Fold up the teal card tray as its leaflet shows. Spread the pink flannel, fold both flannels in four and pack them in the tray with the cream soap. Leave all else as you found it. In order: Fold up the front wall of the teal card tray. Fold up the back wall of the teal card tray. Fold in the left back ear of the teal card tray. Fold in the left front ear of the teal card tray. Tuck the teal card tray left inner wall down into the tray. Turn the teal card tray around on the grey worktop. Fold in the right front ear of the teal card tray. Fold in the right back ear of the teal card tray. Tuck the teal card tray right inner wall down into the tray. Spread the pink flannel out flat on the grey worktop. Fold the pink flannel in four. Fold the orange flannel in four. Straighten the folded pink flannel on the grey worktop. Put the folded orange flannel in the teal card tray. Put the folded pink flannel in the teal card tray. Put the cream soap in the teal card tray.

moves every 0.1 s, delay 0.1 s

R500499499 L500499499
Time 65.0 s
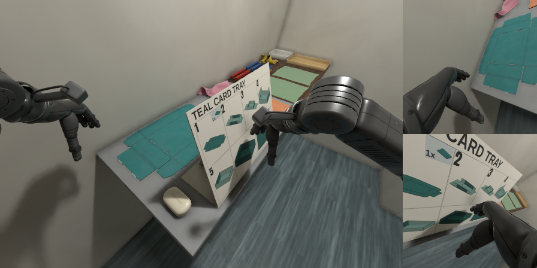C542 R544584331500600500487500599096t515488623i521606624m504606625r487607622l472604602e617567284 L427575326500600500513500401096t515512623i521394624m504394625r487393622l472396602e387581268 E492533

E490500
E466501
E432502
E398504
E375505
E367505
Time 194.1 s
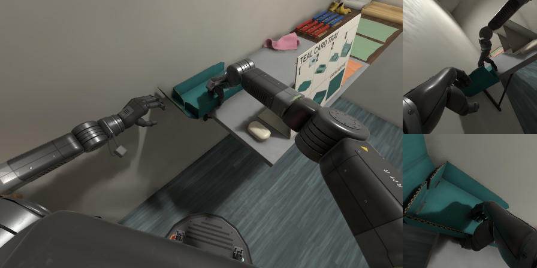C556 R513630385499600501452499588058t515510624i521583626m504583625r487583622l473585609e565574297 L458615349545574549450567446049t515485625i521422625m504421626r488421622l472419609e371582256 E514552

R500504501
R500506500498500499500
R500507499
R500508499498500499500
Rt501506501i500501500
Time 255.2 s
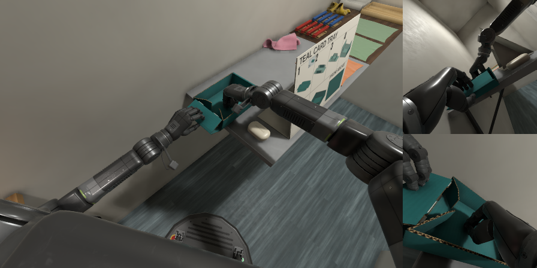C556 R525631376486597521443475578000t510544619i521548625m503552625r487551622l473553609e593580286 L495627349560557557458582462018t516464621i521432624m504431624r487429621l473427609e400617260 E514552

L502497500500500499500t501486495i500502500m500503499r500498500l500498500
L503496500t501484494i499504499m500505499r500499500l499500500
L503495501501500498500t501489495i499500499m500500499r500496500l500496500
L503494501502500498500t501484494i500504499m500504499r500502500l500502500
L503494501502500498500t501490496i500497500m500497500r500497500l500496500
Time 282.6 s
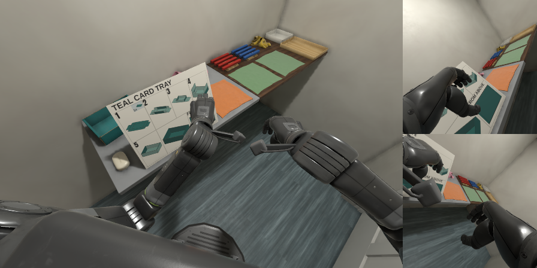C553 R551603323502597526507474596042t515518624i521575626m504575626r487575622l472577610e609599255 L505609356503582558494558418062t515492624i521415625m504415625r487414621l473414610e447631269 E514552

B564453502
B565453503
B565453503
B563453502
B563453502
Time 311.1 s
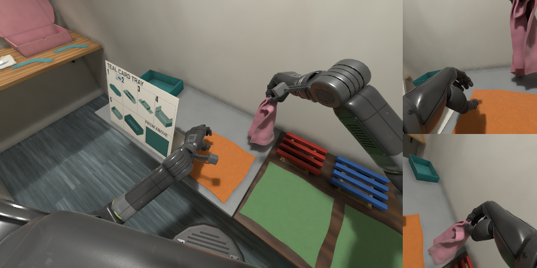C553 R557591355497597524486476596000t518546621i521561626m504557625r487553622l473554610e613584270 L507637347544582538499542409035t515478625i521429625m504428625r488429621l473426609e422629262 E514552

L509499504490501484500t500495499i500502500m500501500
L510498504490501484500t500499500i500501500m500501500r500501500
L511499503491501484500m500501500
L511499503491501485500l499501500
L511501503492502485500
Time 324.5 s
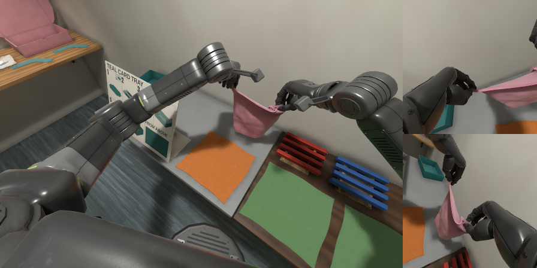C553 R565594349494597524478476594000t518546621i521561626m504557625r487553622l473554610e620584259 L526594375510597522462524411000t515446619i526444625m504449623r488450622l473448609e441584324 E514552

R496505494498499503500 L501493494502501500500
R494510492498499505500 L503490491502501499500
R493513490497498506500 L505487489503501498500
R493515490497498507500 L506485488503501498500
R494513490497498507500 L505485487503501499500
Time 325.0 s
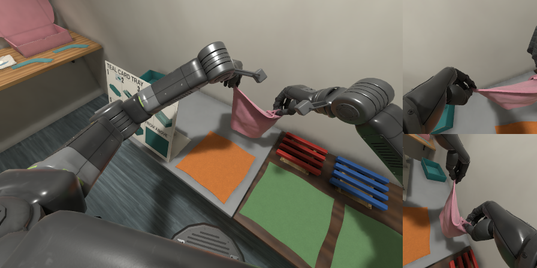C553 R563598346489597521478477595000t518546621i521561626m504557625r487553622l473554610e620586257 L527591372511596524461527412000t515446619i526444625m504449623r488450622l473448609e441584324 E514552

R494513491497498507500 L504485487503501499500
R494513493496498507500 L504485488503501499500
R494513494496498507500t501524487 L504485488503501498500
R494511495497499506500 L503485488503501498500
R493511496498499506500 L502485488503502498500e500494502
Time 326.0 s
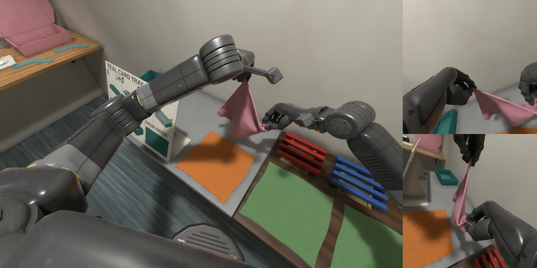C553 R556610342466594509476482595000t518546621i521561626m504557625r487552622l473554610e620593251 L531577361517593534458538417000t515446619i526444625m504449623r488450622l473448609e443581326 E514552

R491508502497498504500 L499485491503502498500
R493507501498499503500 L499488493
Rt500516492i499483493m500495497r500503500l500503500 L498492496501501499500
R499503499t498499499i499493497m500501499r500507500l500506500 L498493498
Rt497487503i499499499m500505501r501508499l499509500 L498495499
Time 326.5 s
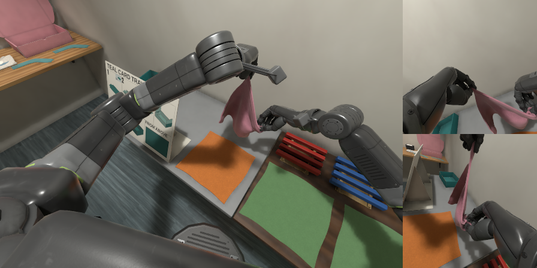C553 R553613343459591505476483596000t519546621i522562626m504557625r487553622l473555610e618595252 L532572358520591537457542420000t515446619i526445625m504449623r488450622l473448609e443579326 E514552

Rt496484503i499500499m500506501r500508500l500508500
Rt496484503m500505501r500505500
Rt498493501m500502500
Rt500499500
Rt500499500i500503500m500502500r500503500l500503500
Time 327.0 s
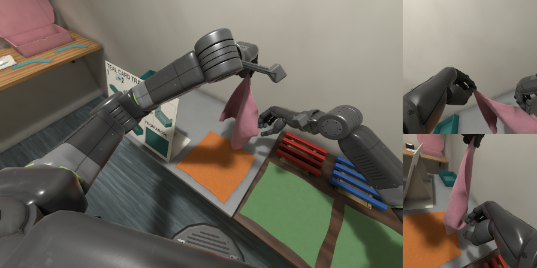C553 R553614342459591505475484596018t515529624i521562625m504563625r487563622l473565610e617595252 L531571358521590537457543421000t515446619i526445625m504449623r488450622l473448609e443579326 E514552

Rt500494500i500508500m500507500r500508500l500508500
Rt500494500m500507500
hold
hold
hold
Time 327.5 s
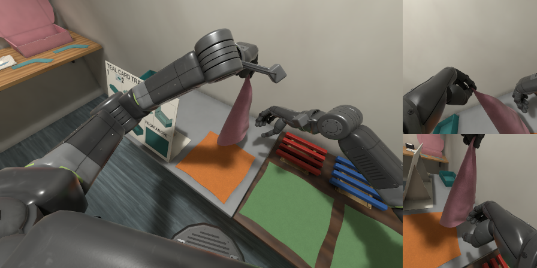C553 R553614342460591505475484596030t515524624i521570625m504569625r487570622l473572610e618595252 L531571358520591537457542420000t515446619i526445625m504449623r488450622l473448609e443579326 E514552

hold
R500496497499501501500
R502493494499502503500
R504490490498503504500
R506489487497505505500
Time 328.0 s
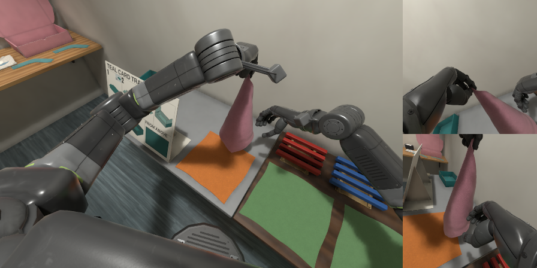C553 R553613342458591505477484596031t515524624i521570625m504570625r487571622l473572610e618595251 L531571358520591537457542420000t515446619i526445625m504449623r488450622l473448609e443579326 E514552

R508490485497505506500
R509493484496505507500
R510496484497505508500
R510499484496506509500
R511502483497507510500
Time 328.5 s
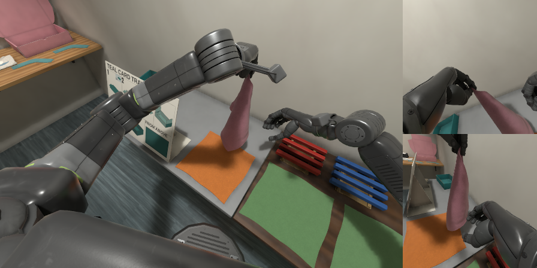C553 R557609335449586504486487598031t515524624i521570625m504570625r487571622l473572610e622593243 L531571358521591537457542420000t515446619i526445625m504449623r488450622l473448609e443579326 E514552

R512504483497507512500
R513508481497507512500
R514509482496506512500
R511510484497505510500
R508508489498504507500
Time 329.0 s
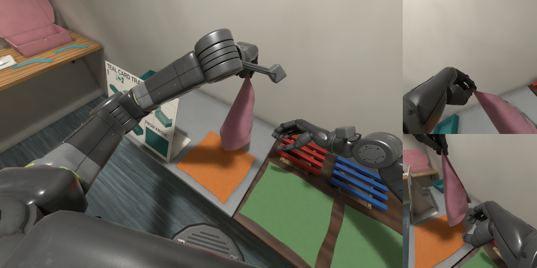C553 R563612327434575506500492600031t515524624i521570625m504570625r487571622l473572610e626591229 L531571358521591537457542421000t515446619i526445625m504449623r488450622l473448609e443579326 E514552

R503505493499502504500
hold
R499499499
hold
hold
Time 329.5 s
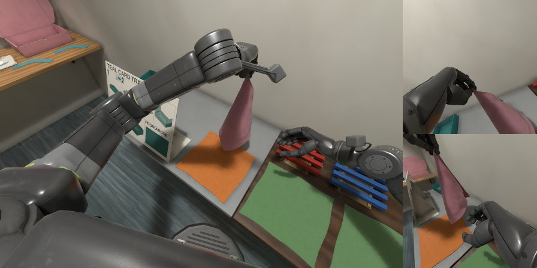C553 R565614324429570507504494600031t515524624i521570625m504570625r487571622l473572610e627590223 L531571358520591537457542420000t515446619i526445625m504449623r488450622l473448609e443579326 E514552

hold
hold
hold
hold
hold
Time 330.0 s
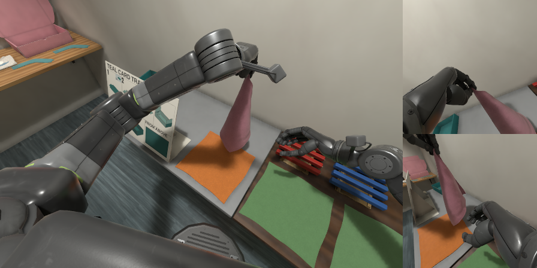C553 R565614324429570507504494600031t515524624i521570625m504570625r487571622l473572610e627590224 L531571358520591537457542420000t515446619i526445625m504449623r488450622l473448609e443579326 E514552

hold
hold
hold
hold
hold
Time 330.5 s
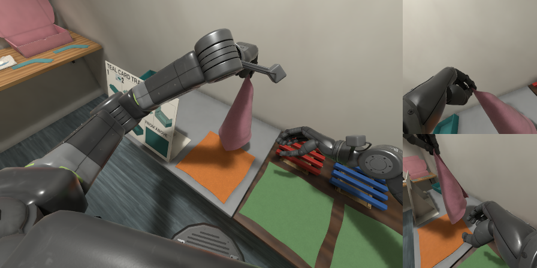C553 R565614324429570507504494600031t515524624i521570625m504570625r487571622l473572610e627590224 L531571358520591537457542420000t515446619i526445625m504449623r488450622l473448609e443579326 E514552

hold
hold
hold
hold
hold
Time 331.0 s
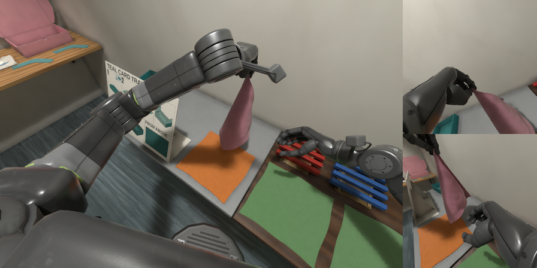C553 R565614324429570507504494600031t515524624i521570625m504570625r487571622l473572610e627590224 L531571358520591537457542420000t515446619i526445625m504449623r488450622l473448609e443579326 E514552

hold
hold
hold
hold
hold
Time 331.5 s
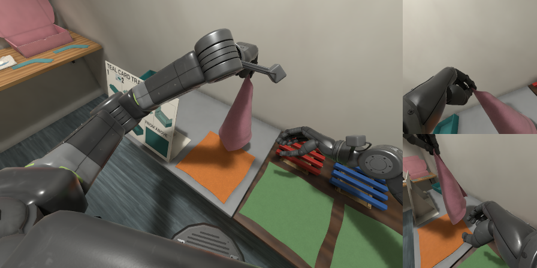C553 R565614324429570507504494600031t515524624i521570625m504570625r487571622l473572610e627590224 L531571358520591537457542420000t515446619i526445625m504449623r488450622l473448609e443579326 E514552

hold
hold
hold
hold
hold
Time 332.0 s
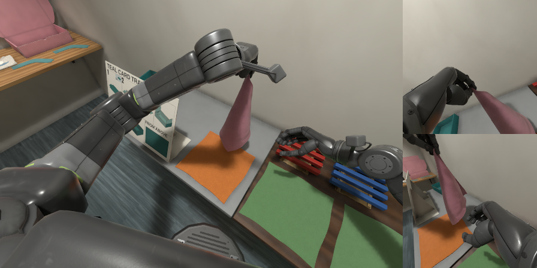C553 R565614324429570507504494600031t515524624i521570625m504570625r487571622l473572610e627590224 L531571358520591537457542420000t515446619i526445625m504449623r488450622l473448609e443579326 E514552

hold
hold
hold
hold
hold
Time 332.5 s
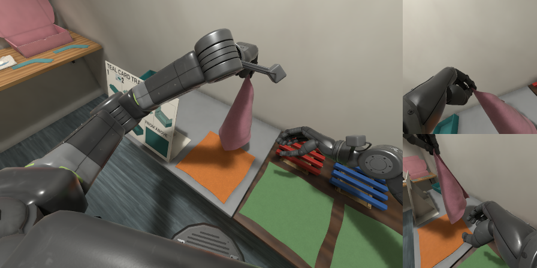C553 R565614324429570507504494600031t515524624i521570625m504570625r487571622l473572610e627590224 L531571358520591537457542420000t515446619i526445625m504449623r488450622l473448609e443579326 E514552

hold
hold
hold
hold
hold
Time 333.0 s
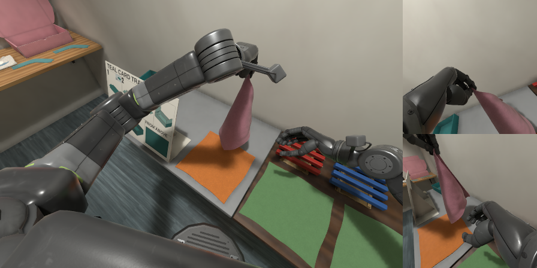C553 R565614324429570507504494600031t515524624i521570625m504570625r487571622l473572610e627590224 L531571358520591537457542420000t515446619i526445625m504449623r488450622l473448609e443579326 E514552

hold
hold
hold
hold
hold
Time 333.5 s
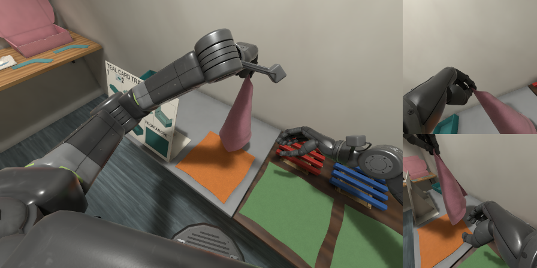C553 R565614324429570507504494600031t515524624i521570625m504570625r487571622l473572610e627590224 L531571358520591537457542420000t515446619i526445625m504449623r488450622l473448609e443579326 E514552

hold
hold
hold
hold
hold
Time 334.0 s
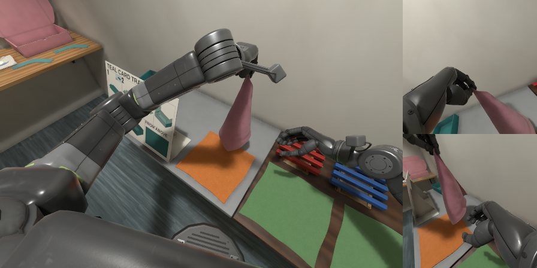C553 R565614324429570507504494600031t515524624i521570625m504570625r487571622l473572610e627590224 L531571358520591537457542420000t515446619i526445625m504449623r488450622l473448609e443579326 E514552

hold
hold
hold
hold
hold
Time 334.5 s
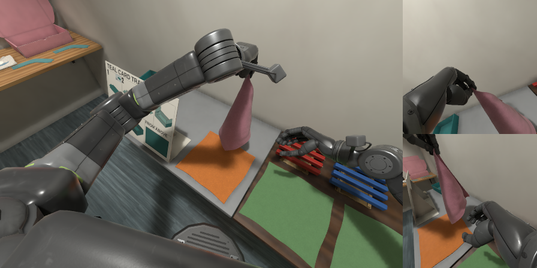C553 R565614324429570507504494600031t515524624i521570625m504570625r487571622l473572610e627590224 L531571358520591537457542420000t515446619i526445625m504449623r488450622l473448609e443579326 E514552

hold
hold
hold
hold
hold
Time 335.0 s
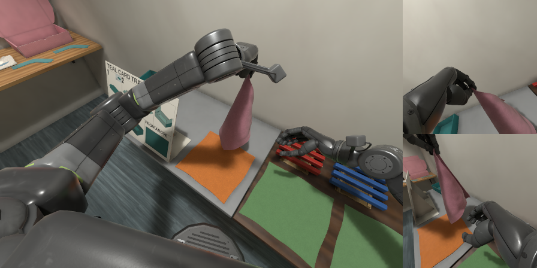C553 R565614324429570507504494600031t515524624i521570625m504570625r487571622l473572610e627590224 L531571358520591537457542420000t515446619i526445625m504449623r488450622l473448609e443579326 E514552

hold
hold
hold
hold
hold
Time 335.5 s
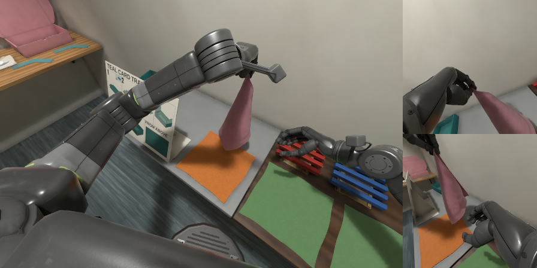C553 R565614324429570507504494600031t515524624i521570625m504570625r487571622l473572610e627590224 L531571358520591537457542420000t515446619i526445625m504449623r488450622l473448609e443579326 E514552

hold
hold
hold
hold
hold
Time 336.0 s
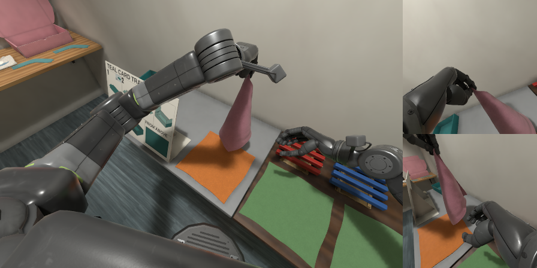C553 R565614324429570507504494600031t515524624i521570625m504570625r487571622l473572610e627590224 L531571358520591537457542420000t515446619i526445625m504449623r488450622l473448609e443579326 E514552

hold
hold
hold
hold
hold
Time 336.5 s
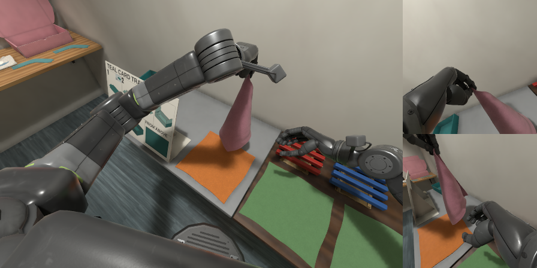C553 R565614324429570507504494600031t515524624i521570625m504570625r487571622l473572610e627590224 L531571358520591537457542420000t515446619i526445625m504449623r488450622l473448609e443579326 E514552

hold
hold
hold
hold
hold
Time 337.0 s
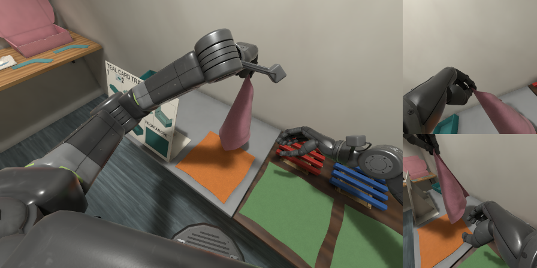C553 R565614324429570507504494600031t515524624i521570625m504570625r487571622l473572610e627590224 L531571358520591537457542420000t515446619i526445625m504449623r488450622l473448609e443579326 E514552

L498499499500503500500
L498498499500506501500
L498498500500510501500
L498498500499512501500
L498499500499514502500
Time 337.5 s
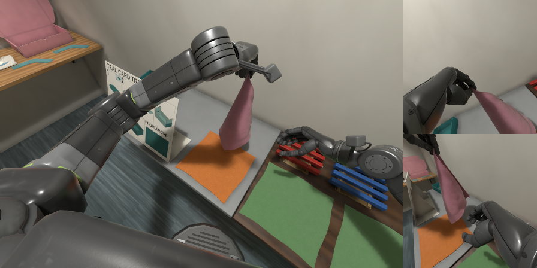C553 R565614324429570507504494600031t515524624i521570625m504570625r487571622l473572610e627590224 L531571358522591536451542424000t515446619i526445625m504449623r488450622l473448609e441579326 E514552

L498498500499514502500
L498498501499514502500
L498498500499514501500
L498498500500514501500
L497498500500514501500
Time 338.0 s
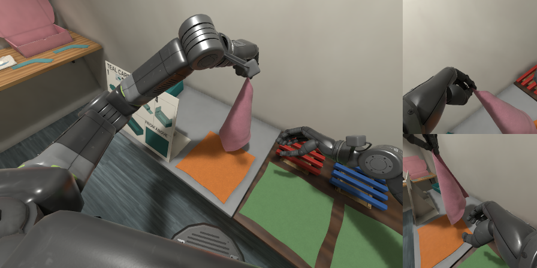C553 R566614324429570507504494600031t515524624i521570625m504570625r487571622l473572610e627590223 L532571358526592528433538437000t515446619i526445625m504449623r488450622l473448609e436578326 E514552

L498498500499515502500
L498498500499515502500e492494501
L498498500499515501500
L498498500499514501500
L499498500499514501500
